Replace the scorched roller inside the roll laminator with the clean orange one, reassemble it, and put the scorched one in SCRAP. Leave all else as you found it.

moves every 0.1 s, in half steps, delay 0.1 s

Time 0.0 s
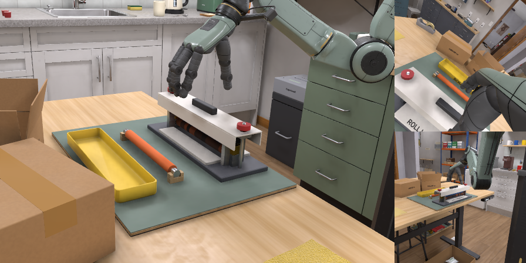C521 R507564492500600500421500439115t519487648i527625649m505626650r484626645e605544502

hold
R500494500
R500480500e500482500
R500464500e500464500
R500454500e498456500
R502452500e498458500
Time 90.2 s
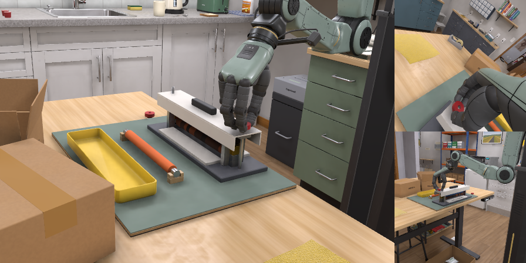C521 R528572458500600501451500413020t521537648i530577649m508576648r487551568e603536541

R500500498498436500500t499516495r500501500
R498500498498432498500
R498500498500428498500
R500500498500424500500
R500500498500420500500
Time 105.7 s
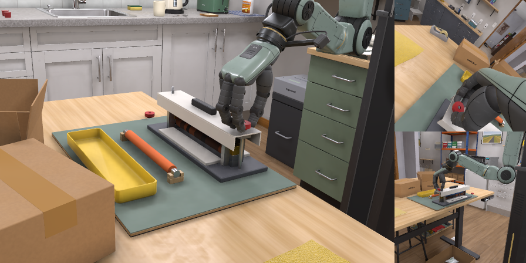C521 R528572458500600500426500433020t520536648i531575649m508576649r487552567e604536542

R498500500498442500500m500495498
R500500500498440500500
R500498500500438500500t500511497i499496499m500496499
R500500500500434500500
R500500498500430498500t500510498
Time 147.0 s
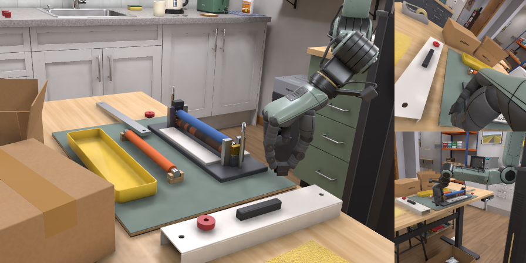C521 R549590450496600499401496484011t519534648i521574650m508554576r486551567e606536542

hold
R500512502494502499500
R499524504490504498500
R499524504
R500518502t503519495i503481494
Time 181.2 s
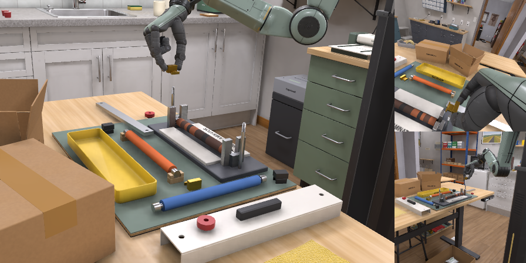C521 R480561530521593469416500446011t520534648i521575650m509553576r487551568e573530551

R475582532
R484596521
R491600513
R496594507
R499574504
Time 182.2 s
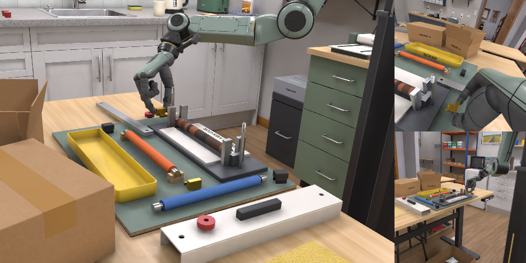C521 R476592536521593468416500446011t520534648i521575650m509553576r487551568e569528554

R500512498502498500500
R500524498502496500500
R500524498500496500500
R500516500t501514496i502487496m500501499r500501500
R498508500t501505499i501495499m500500499
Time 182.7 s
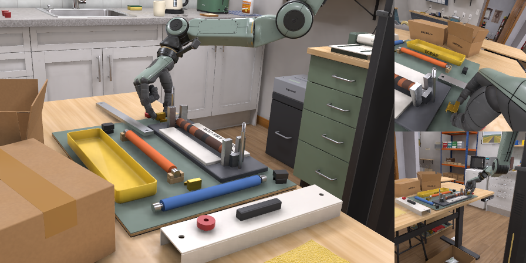C521 R476597536522593470417501443011t520534648i521575650m509553576r487551568e568528554

R500502500t500499500i500501500m500499500r500499500
Rm500499501r500499500
Rt500499500
Rt500499500i500500499
Rt500497500i499502500
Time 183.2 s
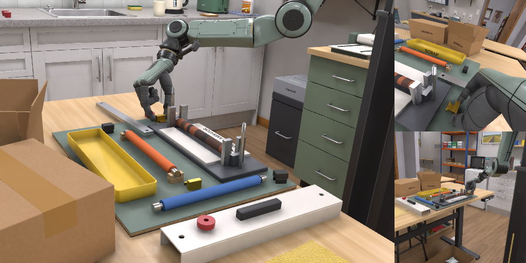C521 R476598536521593470417501444014t520532648i521577650m509553577r487550568e568528554

Rt500494500i499507500m500500504r500499503
Rt500495500i499507500m500500507r500499506
Rt500498500m500499508r500498509
R500496500i500502500m499500507r500499507
R500478500t500501500m499500506r500499505
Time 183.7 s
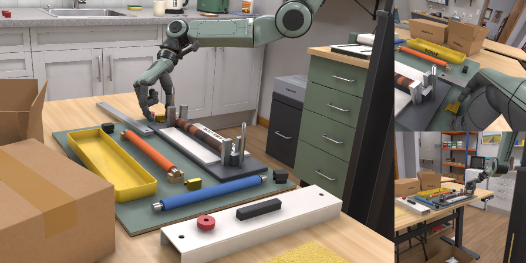C521 R476598536521593470417501444022t520527648i520585649m509552584r487548575e568528554

R500458500m500500503r500500503
R500452500m500500502
R500460500
R500478500
R500492500
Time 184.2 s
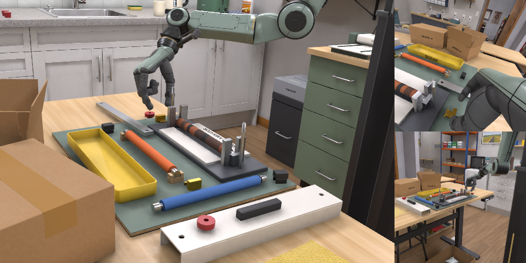C521 R476587536521593470417500444022t520527648i520585650m508552589r487548579e570528554

hold
hold
hold
Rt500496501i500506502m500500506
Rt499484503i502515503m499506527
Rt500470501i506529501m497534551
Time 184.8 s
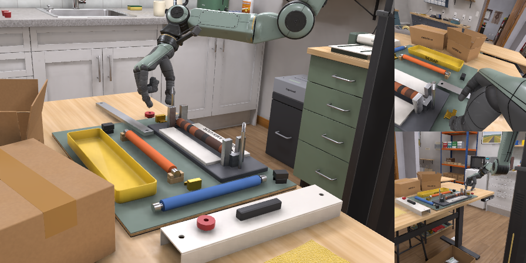C521 R476587536521593470417501444031t519522650i520592652m508552599r487548579e569528554

Rt500468499i507532498m498561551
Rt501476497i507523497m499559531
Rt500487497i506511497m504542508
Rm503519500
hold
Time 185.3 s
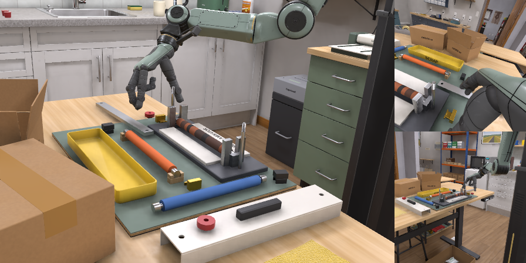C521 R476587536521593470417501444115t519487648i530621650m508623650r487548579e569528554

hold
R505484493502500500500t500502500i500501499m500497500
R514468480504500503500t500505501i500498499m500493500
R529462459507500505500t500508501i500495499m500490500
R543462437511500506500t500509501i500493499m500490501
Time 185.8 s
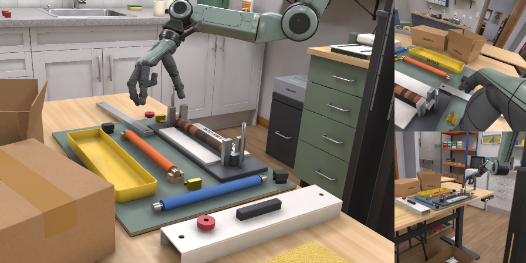C521 R479581531519594472417500444106t520492648i530616651m508618649r487548579e575531551

R552468425515502509500t500510500i500492499m500490500
R557478420516502511500t500511500i500491500m500489500
R559486418516500511500t500511500i500490500m500489500
R557492418516500511500t500511500i500489500m500489500
R557500418516502511500t500511500i500489500m500489500
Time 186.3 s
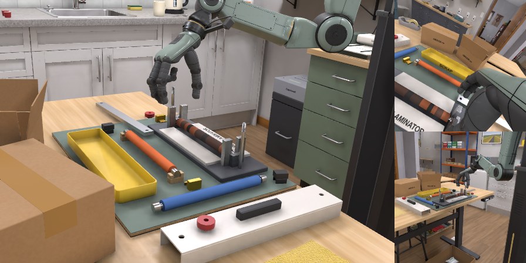C521 R494576510509599488416501445073t520509649i530601650m508601650r487548579e596535544

R557506420514502511500t500510500i500489500m500489500
R552516425512500511500t500510500i500489500m500489500
R546526434511500508500t500509500i500489500m500489500
R532532453505500505500t500509500i500493500m500494500
R517532477502500502500t500510500i500495500m500495500
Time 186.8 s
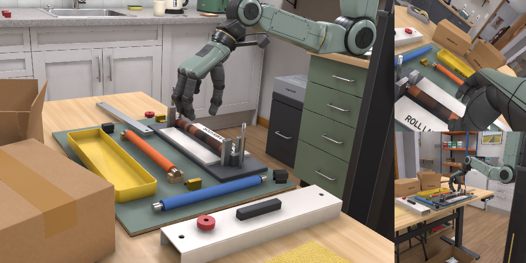C521 R507581491500600500416500446042t520524649i530585650m508585650r487548579e608536545

R505520493t500500499i500498500m500499500
Rt500505499i500494499m500494499r500500499
Rt500501500i500498500m500498500r500500501
Rt500503501
R500502500t500501500i500499500m500499500r500500501
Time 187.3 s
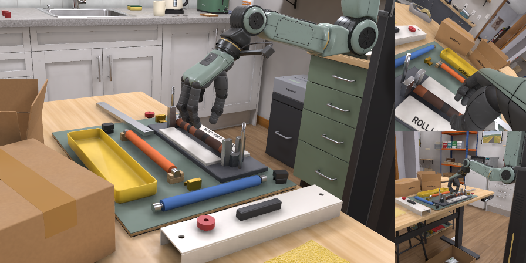C521 R507584491500600500416500446032t520529649i530580650m508580650r487548580e609536546

R500512500t501511498i500494499m500495499r500500497
R500524498t500502500i501500500m500501500r500500499
R500528498i500502500m500502500
R500526500t499497501i500500501m500500501r500500502
R502524500t500502500i500496500m500496500r500500501
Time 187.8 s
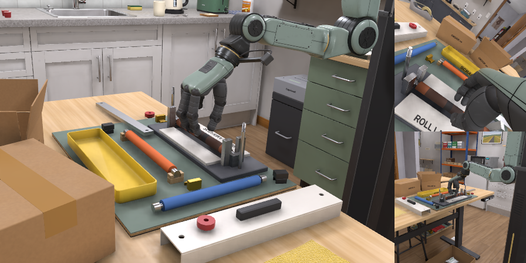C521 R507589490500600500416500446028t520533649i531579650m508580650r487548579e609536546

R502520500t500505500i500495500m500495500
R500512500i500494500m500495500
Rt500504500i500499500m500495500
Rt500499500i500499500m500499500
Rt500510497i499494498m500496498r500500499
Rt502522493i498488496m499491495r500500496
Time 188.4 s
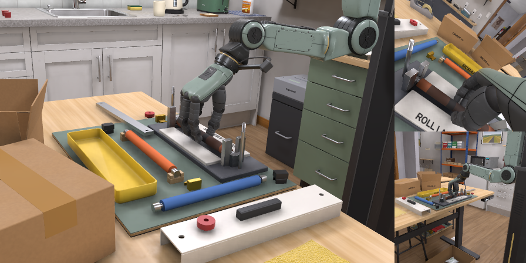C521 R507592490500600500416500446018t520537648i531575650m508575650r487548580e609536546

Rt503530488i497484494m499486493
Rt503529489r500500496
Ri498484494m499486494r500500497
Rr500500497
R500490500r500500497
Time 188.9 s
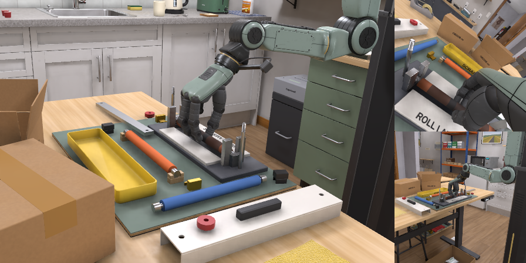C521 R507592490500600500416500446015t519539648i531574650m507574649r487548574e609536546

R500478500m500486494r500501497
R500470500
R500466500r500501497
R500466500
R500468500
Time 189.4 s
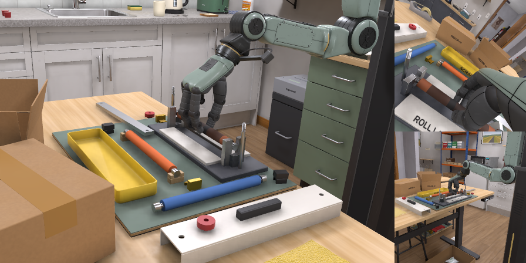C521 R507585490500600500416500446015t520539648i531573650m508574649r487550569e609536546

R500470500r500502498
R500470500
R500468500
R500470500
R500482500
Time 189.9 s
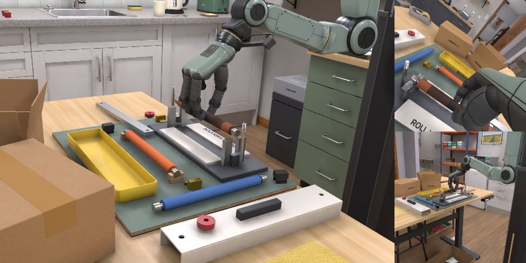C521 R508577490500600500416500446015t520539648i531573650m508574649r487552567e608536545

hold
hold
R487494491
R471488482
R449492467500500502500
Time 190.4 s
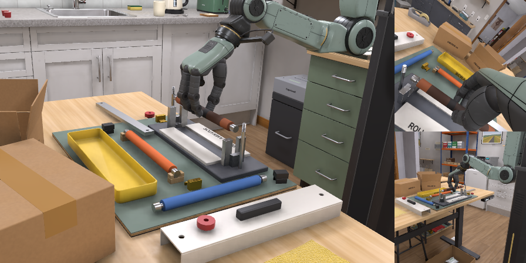C521 R505575488500600500416500446015t520539648i531573650m508574649r487552567e604536544

R433500456497500504500
R422506450497500505500
R419508447495500507500
R419510447494500509500
R419512447494502511500
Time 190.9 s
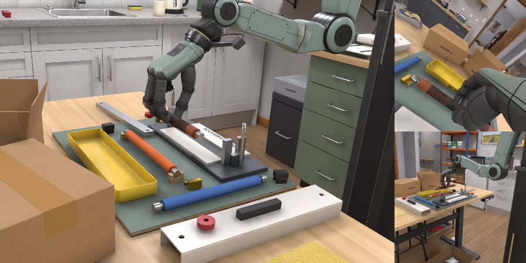C521 R483578475495600497416494446015t520539648i531573650m508574649r487552567e586533534

R419514447494502511500
R419518447494500509500
R422520450496500509500
R429522455496500507500
R447520467
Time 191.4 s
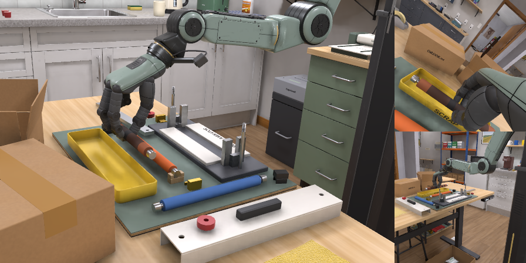C521 R461583460489599493416487447015t520539648i531573650m508574649r487552567e567526524

R469518480
R487510491
hold
hold
hold
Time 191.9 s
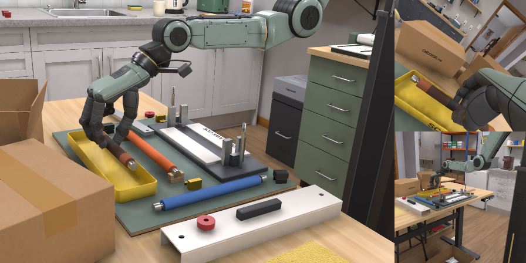C521 R457586458488599492416486447015t520539648i531573650m508574649r487552567e562523522

R498514500500502502500
R496526497
R498526498
R498518500
R500516500
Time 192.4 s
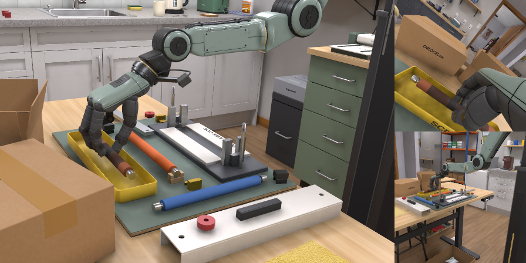C521 R456592457487599493416485448015t520539648i531573650m508573649r487552567e561522521

R500516500t504529489
R502518500
R500518500t503522492i498489496m499490496
Rt501508498i499496499m500497499
Rt499500500i500501500m500501500
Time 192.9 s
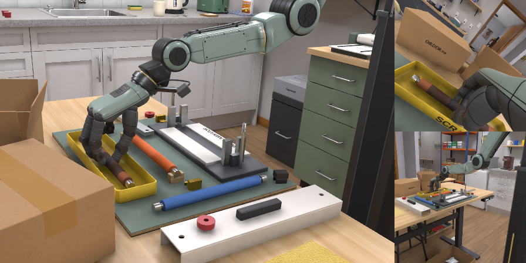C521 R456596457487599492416485448016t520539648i531574650m508573649r487552567e560521520

R502502502t500499500
Rm500501500
Rt500499500i500501500m500502500
Rt499498500m500503500
Rt499497500
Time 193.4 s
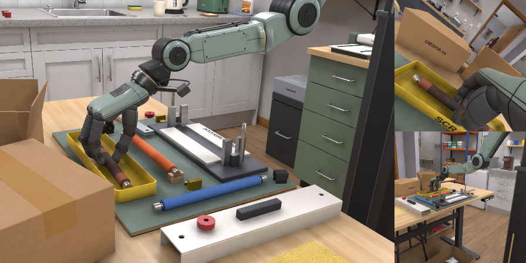C521 R456596457487599492416485448018t520538648i531576650m508575649r487552567e560521520

Rm500503500
Rt499496500
R502500500t499496500m500503501
R502488500t499495500m500504501
R504474503t499494500i500502500m500505501
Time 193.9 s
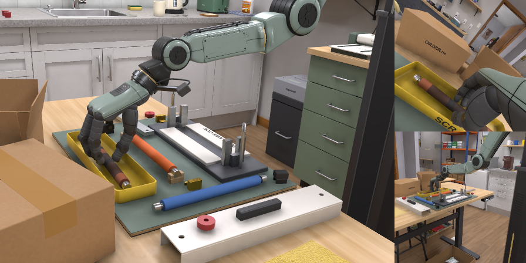C521 R456594457487599493416485448022t519535648i531576650m508578649r487552567e561522520

R514466511500500498500t500494500i500504500r500498504
R529464520503498495500t500498501m500501500r500499506
R547470530506498491500r500499506
R560474538507500487500r500499507
R565484544509500485500r500499506
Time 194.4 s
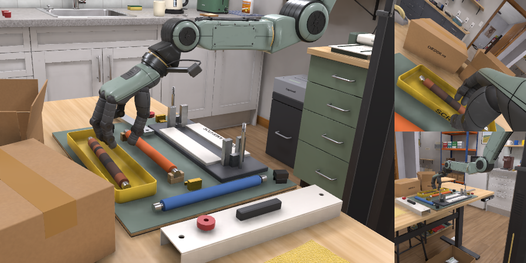C521 R466586464493600496416492447030t519531649i531580650m508580650r487550575e570527526

R559494540509498487500r500499505
R543506529506498491500
R524512515
R509510506501500496500
hold
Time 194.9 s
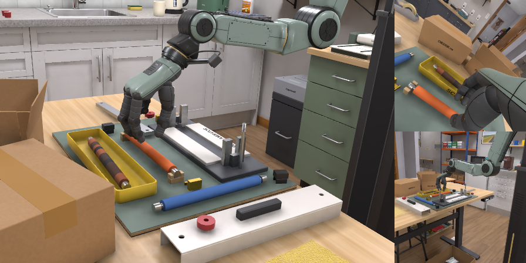C521 R477587471500600500416500446030t519531649i531580650m508580650r487549579e577530530

R500500500
hold
R500502500
R500516500
R502526498
R502528498
